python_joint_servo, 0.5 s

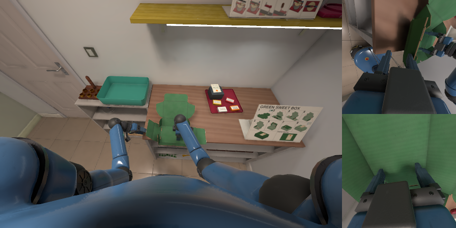R joints -24 14 75 0 -89 -65, 478 -35 875, 0 -1 -100, 100 0 0, 85. L joints 24 3 91 41 -101 -16, 451 227 944, 14 -64 -75, -1 -76 65, 45. Torso joints 821. Base. Camera 98 4 1735, 55 3 -83, 5 -100 0
right.servo_j([-0.426, 0.242, 1.305, -0.004, -1.549, -1.140])
right.gripper.move(0.085)
left.servo_j([0.424, 0.052, 1.593, 0.712, -1.766, -0.286])
left.gripper.move(0.045)
torso.move(0.821)
base.move(0.000, 0.000, 0.000)

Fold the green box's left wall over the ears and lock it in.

right.servo_j([-0.428, 0.243, 1.279, -0.007, -1.522, -1.137])
left.servo_j([0.210, 0.021, 1.787, 0.600, -1.670, -0.052])
